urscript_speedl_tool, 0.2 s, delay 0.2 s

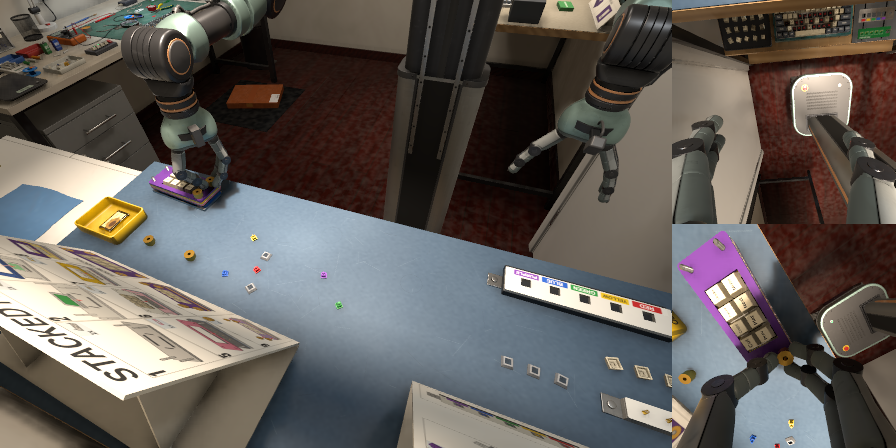R -262 424 504, 0 100 0, 79 0 62, 7, tips 0 -14 145, 12 13 147, -12 7 146. L 389 409 465, 0 100 1, -87 -1 49, 126, tips 0 75 145, 12 -74 147, -12 -74 147. Base. Camera 471, -2 75 67, 100 3 0

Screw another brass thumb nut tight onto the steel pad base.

speedl(in_tool([0.006, 0.003, 0.001, -0.01, 0.00, 1.63]), a=5) # right
rq_move(255) # right
set_thumb([0.000, -0.007, 0.004]) # right
set_index([0.000, 0.008, 0.005]) # right
set_middle([0.000, 0.006, 0.005]) # right
speedl(in_tool([0.000, 0.000, 0.000, 0.00, 0.00, 0.00]), a=5) # left
rq_move(0) # left
set_thumb([0.000, 0.000, 0.000]) # left
set_index([0.000, 0.000, 0.000]) # left
set_middle([0.000, 0.000, 0.000]) # left
set_base([0.000, 0.000, 0.00])
